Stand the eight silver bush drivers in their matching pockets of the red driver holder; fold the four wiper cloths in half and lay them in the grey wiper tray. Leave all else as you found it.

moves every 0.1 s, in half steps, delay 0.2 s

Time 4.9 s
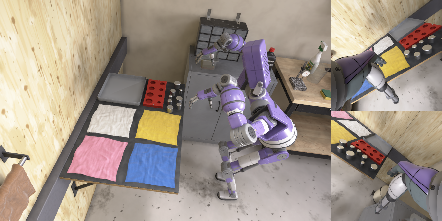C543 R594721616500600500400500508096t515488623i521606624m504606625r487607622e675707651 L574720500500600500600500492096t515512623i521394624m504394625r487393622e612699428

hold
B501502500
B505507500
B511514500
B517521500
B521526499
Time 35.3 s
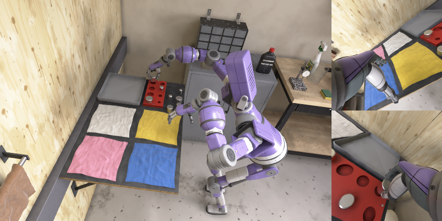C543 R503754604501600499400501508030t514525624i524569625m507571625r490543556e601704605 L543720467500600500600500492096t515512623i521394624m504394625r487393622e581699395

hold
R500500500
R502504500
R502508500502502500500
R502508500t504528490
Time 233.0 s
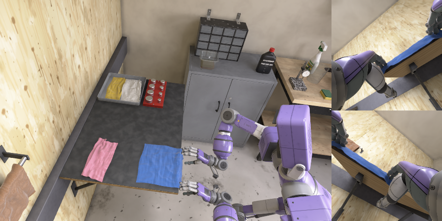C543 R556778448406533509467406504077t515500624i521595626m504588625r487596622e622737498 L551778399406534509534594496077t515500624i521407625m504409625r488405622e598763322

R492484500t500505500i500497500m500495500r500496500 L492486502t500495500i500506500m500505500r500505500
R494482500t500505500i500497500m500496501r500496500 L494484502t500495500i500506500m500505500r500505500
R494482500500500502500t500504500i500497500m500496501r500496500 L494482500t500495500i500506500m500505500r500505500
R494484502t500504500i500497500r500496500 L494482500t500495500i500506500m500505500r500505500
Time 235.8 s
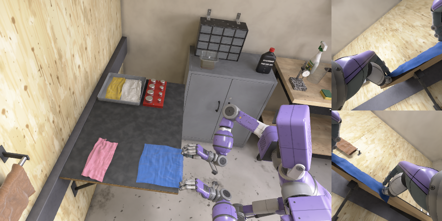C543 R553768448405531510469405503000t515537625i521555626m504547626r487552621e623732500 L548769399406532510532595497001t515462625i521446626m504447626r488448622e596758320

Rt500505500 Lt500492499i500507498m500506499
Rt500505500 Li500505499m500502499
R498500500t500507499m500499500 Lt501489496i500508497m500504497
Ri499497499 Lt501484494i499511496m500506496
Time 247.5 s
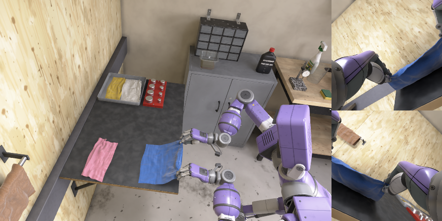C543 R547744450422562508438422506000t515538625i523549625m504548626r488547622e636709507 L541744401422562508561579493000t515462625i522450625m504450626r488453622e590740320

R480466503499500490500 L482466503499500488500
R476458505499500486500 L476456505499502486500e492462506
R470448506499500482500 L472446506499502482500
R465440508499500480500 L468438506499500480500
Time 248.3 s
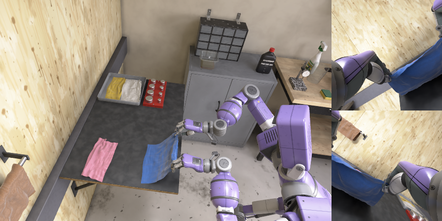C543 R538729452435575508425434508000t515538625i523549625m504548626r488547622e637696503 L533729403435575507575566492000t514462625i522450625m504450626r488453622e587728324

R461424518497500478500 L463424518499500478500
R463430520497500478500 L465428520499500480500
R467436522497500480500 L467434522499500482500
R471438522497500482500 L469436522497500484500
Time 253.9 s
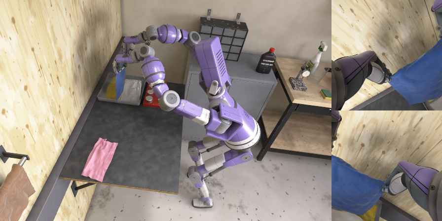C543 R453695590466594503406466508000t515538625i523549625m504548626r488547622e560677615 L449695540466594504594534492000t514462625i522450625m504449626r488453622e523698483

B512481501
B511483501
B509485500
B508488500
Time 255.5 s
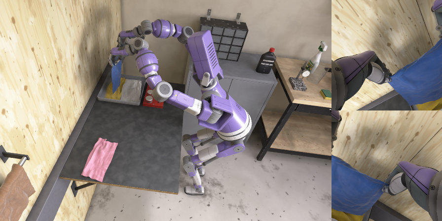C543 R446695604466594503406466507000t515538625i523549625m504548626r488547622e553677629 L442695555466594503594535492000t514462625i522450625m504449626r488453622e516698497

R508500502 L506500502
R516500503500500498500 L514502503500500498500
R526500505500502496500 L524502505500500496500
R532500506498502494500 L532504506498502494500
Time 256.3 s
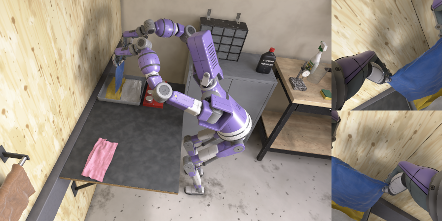C543 R454695605469595503405469509000t515538625i523549625m504548626r488547622e559676633 L450696556469595503595531491000t514462625i522450625m504449626r488453622e516699495

R554506501499502490500 L552512501499502490500e501494482
R554506497498502492500 L550514497498502492500e504484472
R554510497500500492500 L550516495498500492500e504486472
R554514495500500492500 L550516495500500492500e504488472
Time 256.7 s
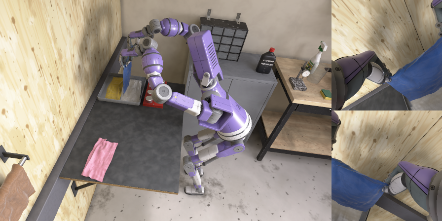C543 R465697606475597502404475510000t515538625i523549625m504548626r488547622e566676638 L460699557475597503596525490000t514462625i522450625m504449626r488453622e516698491

R550516495498500494500 L546518497500500494500e505484474
R544516497498500494500 L542518496498500494500e507484474
R540516496500500494500 L538518496498500494500e509478479
R534514496500500494500 L532516498e509480480
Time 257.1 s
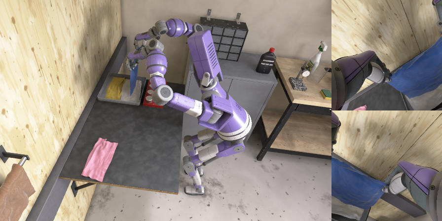C543 R476700605479598502403479510000t515538625i523549625m504548626r488547622e572677642 L470703556479598502597521490000t514462625i522450625m504449626r488453622e517695486

R524512497 L522512497500500496500e505490486
R518510499 L516508499
R510506501500500498500 L508504498
hold
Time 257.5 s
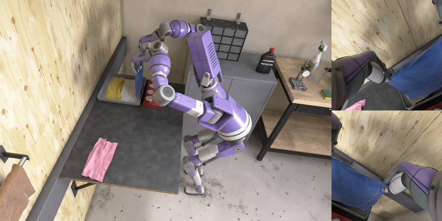C543 R483702605482598502402482510000t515538625i523549625m504548626r488547622e575678645 L477705555482598502598518490000t514462625i522451625m504449626r488453622e518693483

L500500500500500498500
hold
hold
hold
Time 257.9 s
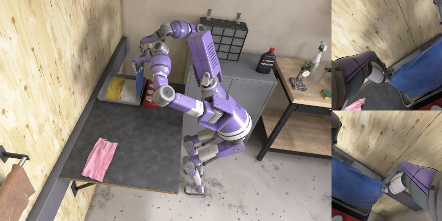C543 R484703605483598502402483510000t515538625i523549625m504548626r488547622e576678645 L477706555483599502598517490000t514462625i522450625m504449626r488453622e518693483

R498500498 L500500498
R496502494 L498504496
R496506492 L496508492
R493510490 L493512490
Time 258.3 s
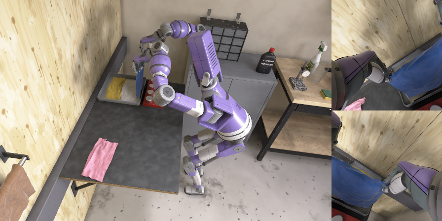C543 R484703605483598502402483510000t515538625i523549625m504548626r488547622e575678644 L477706555483599502598517490000t514462625i522451625m504449626r488453622e518693482

R488514491498500500500 L489514489
R482518495 L482516495498502502500
R476522501 L476520501
R470524502 L472522502500500500500
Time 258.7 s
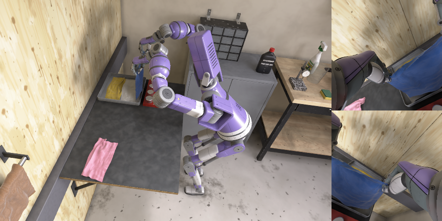C543 R482705603483599501402483511000t515538625i523549625m504548626r488547622e573678644 L476708553483599502598517490000t514462625i522451625m504449626r488453622e517695480

R468526502 L468526504
R466526504 L466528502
R464528504 L466528504
R464528504 L466530504
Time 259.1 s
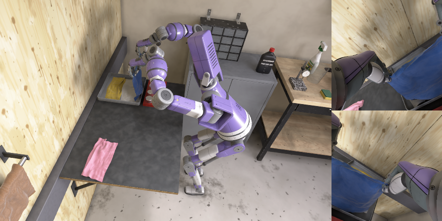C543 R475710603483599501402483511000t515538625i523549625m504548626r488547622e569678642 L469713554483598502598517489000t514462625i522451625m504449626r488453622e516699481

R464530504 L462530504
R464532504 L464532504
R464532504 L466532502
R464532504 L466532502e496514506
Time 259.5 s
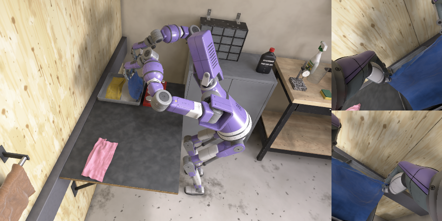C543 R468716604483599501402483510000t515538625i523549625m504548626r488547622e564680640 L462720554483599502598517489000t514462625i522451625m504449626r488453622e514703483

R466532504 L466532502e498510504
R468530502 L468528504
R470528502 L472528504
R474526502 L474526502
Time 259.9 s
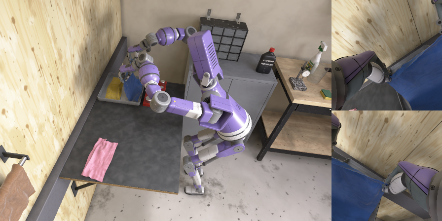C543 R460723605483599501402483511000t515538625i523549625m504548626r488547622e558682638 L455726555483599502598517489000t514462625i522451625m504449626r488453622e513706484

R476524503 L476526501
R480522503 L480522501
R484518501 L484518501
R488514501 L486514501
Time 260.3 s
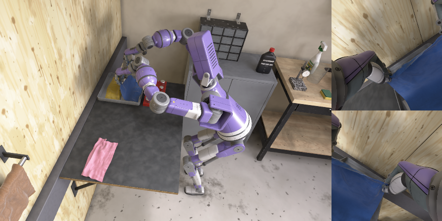C543 R455729605483599501402483511000t515538625i523549625m504548626r488547622e554684636 L449732556483599502598517489000t514462625i522451625m504449626r488453622e513709486

R490510501 L490510501
hold
hold
L500500500
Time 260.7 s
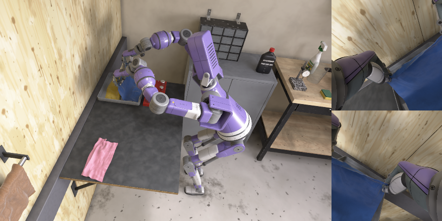C543 R452731605483599501402483511000t515538625i523549625m504548626r488547622e552685636 L447734556483598502598517489000t514462625i522451625m504449626r488453622e512710487

R500500500
hold
R502502500 L504502500
R508506500500500498500 L508504500500500498500
R512508501500500496500 L512508501500500496500
R516512501500500494500 L514512501498500494500
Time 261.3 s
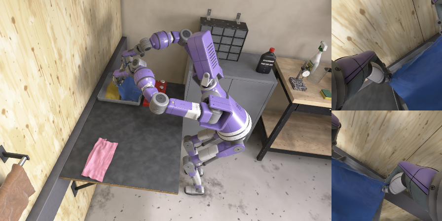C543 R453732605483599501402483511000t515538625i523549625m504548626r488547622e553685636 L447735556483598502598517489000t514462625i522451625m504449626r488453622e512710486

R518514501500500494500 L516514499498498492500
R522518501500500492500 L520516499498498492500
R524520499499500490500 L524518499500500492500
R524522499499500490500 L524522499498500492500
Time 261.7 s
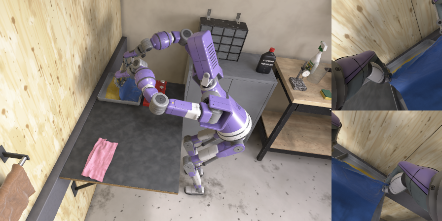C543 R456734605487599502401487510000t515538625i523549625m504548626r488547622e554685637 L450737556487599501599513490000t514462625i522451625m504449626r488453622e512711486

R526526500499500490500 L524524499499500490500
R530528500499500488500 L528524502499500488500
R530526500499500488500 L528522500499500488500
R530526500499500488500 L532524500499500488500
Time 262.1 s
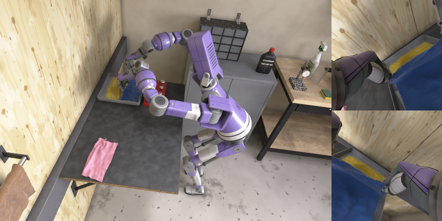C543 R461739605493600501401493511000t515538625i523549625m504548626r488547622e555686639 L455741556493600500599507490000t514462625i522451625m504449626r488453622e512713485

R530528500499500486500 L530526500499500486500e500506494
R530528500499500486500e503512512 L528524500499500486500e500504496
R528530500499500488500 L528526500499500488500
R526532502499500490500 L526528500499500488500
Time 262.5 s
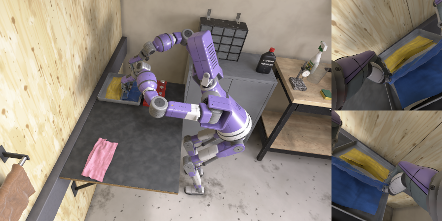C543 R469745605503600500401503511000t515538625i523549625m504548626r488547622e557687641 L463747556503600500599497490000t514462625i522451625m504449626r488453622e512715484

R522530499499500490500 L524526499499500488500
R520528499499500490500 L520524499499500490500
R518528499499500490500 L520524499498500492500
R516526499498500492500 L518524499498500492500
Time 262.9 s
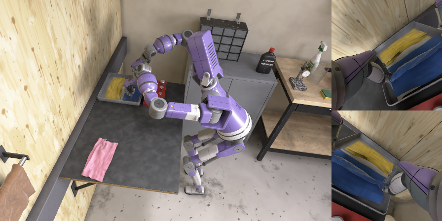C543 R474751605510600499401510511000t515538625i523549625m504548626r488547622e557689642 L468752556510599499599490490000t514462625i522451625m504449626r488453622e512717483

R512524499 L514520499
R510520499500500496500 L510516499500500496500
R508514500 L508514498500500496500
R504510500500500498500 L506510500
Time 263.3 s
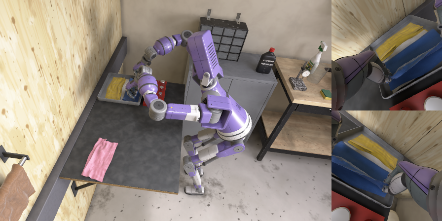C543 R477757605515599498402516510000t515538625i523549625m504548626r488547622e557691643 L472757556515599498598484490000t514462625i522451625m504449626r488453622e512720483

R502506500
hold
hold
hold
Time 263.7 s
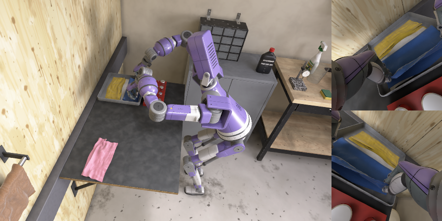C543 R478759605517599498402517511000t515538625i523549625m504548626r488547622e557691643 L473759556517599498598483490000t514462625i522451625m504449626r488453622e512721482

R500504500 L500504500
R500506500 L502506498
R502510500 L504510498
R502512498 L504512498
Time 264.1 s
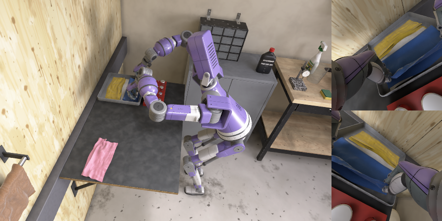C543 R478759605517599498402517511000t515538625i523549625m504548626r488547622e557691643 L473759555517599498598483490000t514462625i522451625m504449626r488453622e512722482

R502514500 L504512500
R500510500498498498500 L502508500
hold
R500500500500500500500 L500502500
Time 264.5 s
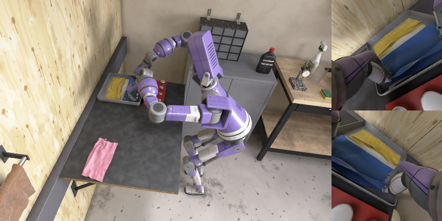C543 R479762605517598498402518510000t515538625i523549625m504548626r488547622e556692644 L474761555517599498598483490000t514462625i522451625m504449626r488453622e512723482

hold
hold
R500494500 L500494500
R498486500500500502500 L498486500500500502500
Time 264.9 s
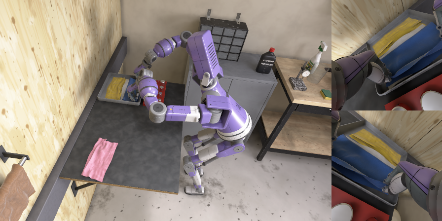C543 R479762605517598498402518510000t515538625i523549625m504548626r488547622e556692644 L474762555517599498598483490000t514462625i522451625m504449626r488453622e512723482

R496476500500500504500 L496478502500500504500
R494470502502500506500 L494472502500500506500e500478504
R490464501502500508500 L490466501500500506500
R486460501501500510500 L486462501500500508500
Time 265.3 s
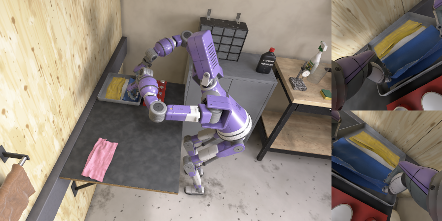C543 R478757605515599498402515510000t515538625i523549625m504548626r488547622e557691644 L473758555515599498598485490000t514462625i522451625m504449626r488453622e512721482

R482454501501500512500 L480458503501500512500
R476452501501500512500 L474458500501500514500
R470452500501500514500 L470458500501500514500
R466458502501500516500 L466462502501500516500
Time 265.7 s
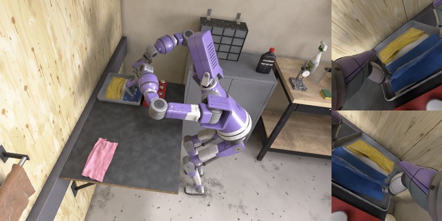C543 R474748605507600499401507510000t515538625i523549625m504548626r488547622e559688643 L469749556507600499599493490000t514462625i522451625m504449626r488453622e512716483

R462462504503500516500 L460466504503500516500
R458466504503502514500 L456470503503500514500
R452472501501500514500 L454478503501500514500
R450480503501500514500 L454486503501500514500e502488508
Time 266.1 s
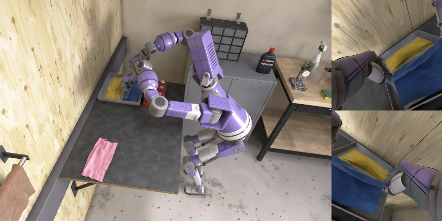C543 R466740606496600501401496511000t515538625i523549625m504548626r488547622e557686641 L460742556496600500599504490000t514462625i522451625m504449626r488453622e512713484

R454492505501500512500 L458494504501500512500e502494506
R460500504501500510500 L460500502501500510500
R464508504501500510500 L466510504502500508500
R468510504502500508500 L470512504502500508500
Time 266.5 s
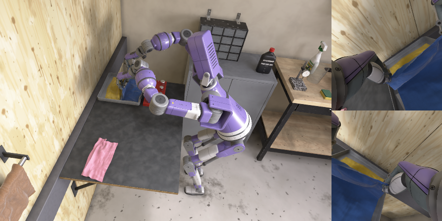C543 R456737606488599502401487510000t515538625i523549625m504548626r488547622e553686637 L451740557488599501599512490000t514462625i522451625m504450626r488453622e512712487

R476510503500500506500 L478512503500500506500
R484508501500500504500 L484508501500500504500
R492506502 L492506500
L498502500502500502500
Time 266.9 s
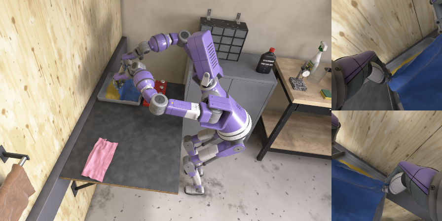C543 R450739607483599502402483510000t515538625i523549625m504548626r488547622e550688636 L445742557484599501598516490000t514462625i522451625m504450626r488453622e512714488

hold
R500500500
hold
R504498500 L504498500
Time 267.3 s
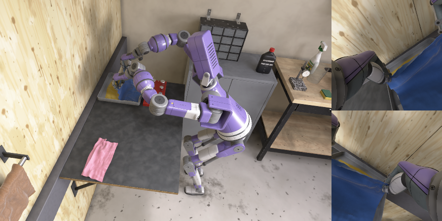C543 R450740607483599502402483510000t515538625i523549625m504548626r488547622e550688636 L445743558483599502598517490000t514462625i522451625m504450626r488453622e512714488

R510498499500500498500 L508498498498500498500
R516496499 L514496499498500496500
R520498497498500496500 L518496499500500494500
R524498497498500494500 L522496497500500494500
R528500498498500492500 L526498498498502492500
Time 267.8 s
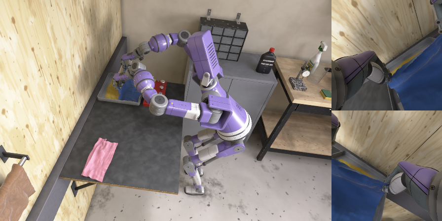C543 R452739607484599502402484510000t515538625i523549625m504548626r488547622e552687637 L447742557485599501598515490000t514462625i522451625m504450626r488453622e512714487

R532502498499500490500 L530502498499500490500
R536506498499500488500 L534506498499500488500
R536512496499500488500 L534510498499500488500
R536516496499500488500 L534514498499500488500e500500492
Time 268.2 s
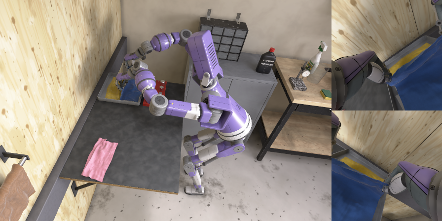C543 R457739606489599501401489511000t515538625i523549625m504548626r488547622e554687638 L452742557490599501599510489000t514462625i522451625m504450626r488453622e512714486

R536520498499500488500 L532518498499500488500e500500492
R536526498499500488500 L532520498499500488500
R532528500499500488500 L530524498499500490500
R530532500499500488500 L530528498499500488500
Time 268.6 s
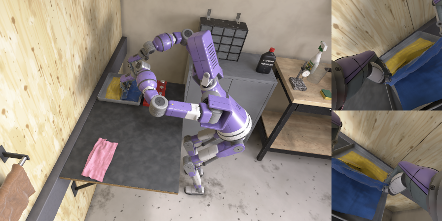C543 R466743606498600500401498511000t515538625i523549625m504548626r488547622e557687641 L461745556499600500599501489000t514462625i522451625m504450626r488453622e512714484

R528534498499500488500e501514510 L528530498499500488500
R526534498499500488500 L524530499499500488500
R522534497499500488500 L520530499499500488500
R518534499499500488500 L518530497499500488500
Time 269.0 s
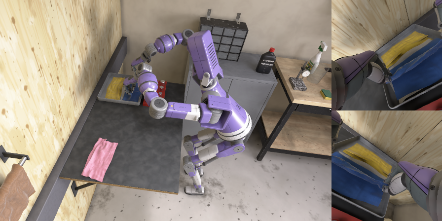C543 R473750605507600499401507511000t515538625i523549625m504548626r488547622e558689643 L467751556507600499599493489000t514462625i522451625m504450626r488453622e512717483

R514530499498500492500 L516528497498500492500
R512528499500500494500 L512526499498500494500
R510526499500500496500 L510522501500500494500
R506524498500500496500 L508520500500500496500
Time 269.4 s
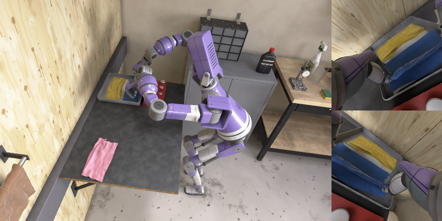C543 R477756605514599498402514511000t515538625i523549625m504548626r488547622e557691643 L471757556514599498598486489000t514462625i522451625m504449626r488453622e512721483

R504518500 L506516498500500498500
R502512500498500498500 L504512498500500498500
R502506500
hold
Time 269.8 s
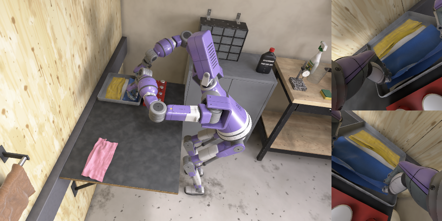C543 R478761605516599498402516511000t515538625i523549625m504548626r488547622e557692644 L473761555517599498598483489000t514462625i522451625m504449626r488453622e512723482

hold
R502500500500500496500 L502500500498500496500
R504498498500500492500 L504500500498500492500
R504498498501500488500 L506498500499500488500
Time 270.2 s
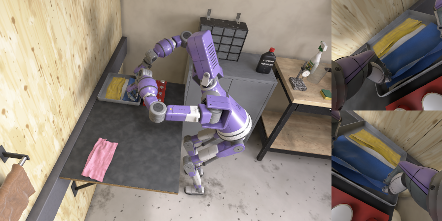C543 R479761605518598498402518511000t515538625i523549625m504548626r488547622e556692644 L473761555518598498598482489000t514462625i522451625m504449626r488453622e512723482

R506498498499500486500 L508498500499500486500
R506500500499500486500 L506498500499500488500
R504498500499500488500 L506498500499500490500
R502498498
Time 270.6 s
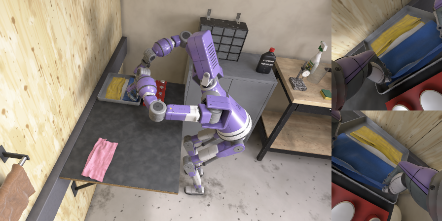C543 R480761605527596497404527510000t515539625i523549625m504548626r488547622e554691642 L475761555527596497596473490000t514462625i522451625m504449626r488453622e511723484

hold
hold
hold
R500500502t501514495i497492497m500496498r500502500 Lt502482494i498508497m500504497r500499500
Rt501506497i498500499m500503498r499507500 Lt502492496i499497500m500498498r499493500
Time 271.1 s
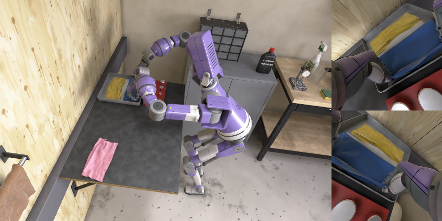C543 R481761604529596497405529510000t515539625i523549625m504548626r488547622e554691641 L475761555529596497595471490000t514462625i522451625m504449626r488453622e511722485

R500498502t500497499i499508500m500512500r500512500 L500498500t501503498i499491500m500491499r500490500
Rt500493500i499508499m500512500r500514500 Lt501507499i499489500m500490499r500487500
R500498502t501492500i500510499m500512500 L498498498t501508500i499489499m500491500r500490500
R500498502500498500500t500494501i500509500m500506500
